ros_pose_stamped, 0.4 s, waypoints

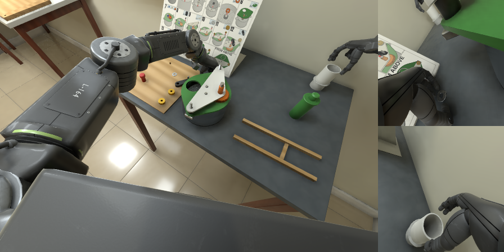R 687 -451 111, 0 0 -100, 98 20 0, 63, tips 13 2 104, 20 77 106, 5 77 105, -9 33 55, -18 33 50. L 664 14 -3, 1 0 -100, -43 91 0, 19, tips 14 -17 90, 14 -61 91, 5 -36 62, -8 -34 55, -18 -33 50. Base. Head 10 60. Camera 119 10 488, 49 9 -87, 17 -98 0
right_pose: {position: {x: 0.6868, y: -0.4510, z: 0.1110}, orientation: {x: 0.631, y: 0.775, z: 0.001, w: 0.002}}
right_gripper: {position: 0.0629}
right_thumb: {thumb_x: 0.0127, thumb_y: 0.0015, thumb_z: 0.1044}
right_index: {index_x: 0.0199, index_y: 0.0769, index_z: 0.1055}
right_middle: {middle_x: 0.0051, middle_y: 0.0771, middle_z: 0.1054}
right_ring: {ring_x: -0.0087, ring_y: 0.0334, ring_z: 0.0554}
right_little: {little_x: -0.0177, little_y: 0.0330, little_z: 0.0500}
left_pose: {position: {x: 0.6639, y: 0.0138, z: -0.0028}, orientation: {x: -0.218, y: 0.976, z: -0.001, w: 0.004}}
left_gripper: {position: 0.0189}
left_thumb: {thumb_x: 0.0137, thumb_y: -0.0175, thumb_z: 0.0904}
left_index: {index_x: 0.0140, index_y: -0.0615, index_z: 0.0908}
left_middle: {middle_x: 0.0054, middle_y: -0.0365, middle_z: 0.0624}
left_ring: {ring_x: -0.0084, ring_y: -0.0338, ring_z: 0.0555}
left_little: {little_x: -0.0183, little_y: -0.0329, little_z: 0.0499}
base: {forward: 0.0000, left: 0.0000, turn_left: 0.000}
head: {pan: 0.176, tilt: 1.047}

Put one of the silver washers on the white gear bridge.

right_pose: {position: {x: 0.6873, y: -0.4505, z: 0.1114}, orientation: {x: 0.631, y: 0.775, z: 0.000, w: 0.002}}
right_gripper: {position: 0.0630}
right_thumb: {thumb_x: 0.0126, thumb_y: 0.0015, thumb_z: 0.1044}
right_index: {index_x: 0.0206, index_y: 0.0771, index_z: 0.1055}
right_middle: {middle_x: 0.0052, middle_y: 0.0776, middle_z: 0.1055}
right_ring: {ring_x: -0.0088, ring_y: 0.0333, ring_z: 0.0554}
right_little: {little_x: -0.0174, little_y: 0.0330, little_z: 0.0502}
left_pose: {position: {x: 0.6635, y: 0.0143, z: -0.0062}, orientation: {x: -0.217, y: 0.976, z: 0.001, w: 0.003}}
left_gripper: {position: 0.0096}
left_thumb: {thumb_x: 0.0142, thumb_y: -0.0225, thumb_z: 0.0904}
left_index: {index_x: 0.0146, index_y: -0.0537, index_z: 0.0918}
left_middle: {middle_x: 0.0054, middle_y: -0.0354, middle_z: 0.0610}
left_ring: {ring_x: -0.0084, ring_y: -0.0338, ring_z: 0.0554}
left_little: {little_x: -0.0181, little_y: -0.0329, little_z: 0.0500}
base: {forward: 0.0001, left: 0.0000, turn_left: 0.000}
